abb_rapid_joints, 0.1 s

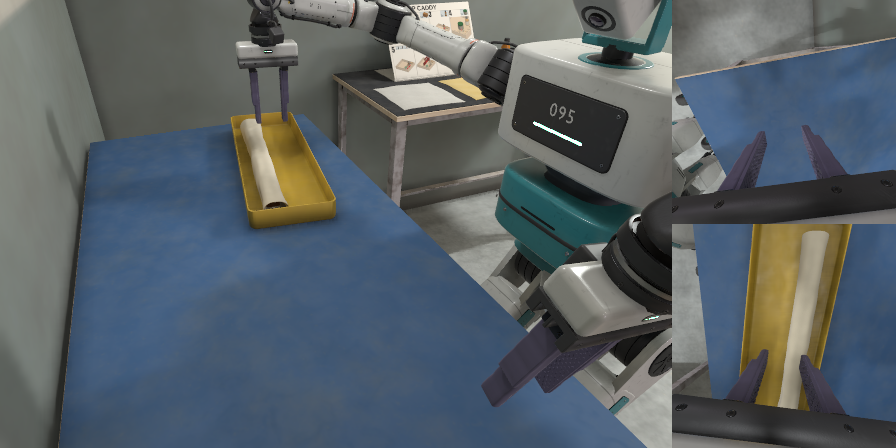R joints 122 65 -111 69 -81 102 -81, 472 -526 136, 1 0 -100, 99 -13 1, 50. L joints 117 71 -100 108 -70 85 -54, 444 296 132, 17 -26 -95, 98 -1 17, 57. Torso joints 252. Base. Camera 726 496 507, -32 -78 -54, -93 38 0
T_ROB_R: MoveAbsJ [122.0,65.3,-111.3,68.6,-81.0,101.9,-80.8], vmax, fine, tool0;
T_ROB_R: g_MoveTo 50.3;
T_ROB_L: MoveAbsJ [117.5,70.9,-100.1,107.9,-70.3,85.3,-53.6], vmax, fine, tool0;
T_ROB_L: g_MoveTo 56.6;
Set_torso [251.9];
Set_base [0.0,0.0,0.0];

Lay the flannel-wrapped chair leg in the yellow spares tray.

T_ROB_R: MoveAbsJ [124.0,66.1,-110.4,71.5,-80.6,104.7,-78.3], vmax, fine, tool0;
T_ROB_L: MoveAbsJ [117.5,70.8,-100.1,107.9,-70.3,85.3,-53.6], vmax, fine, tool0;
Set_base [0.1,0.0,0.0];
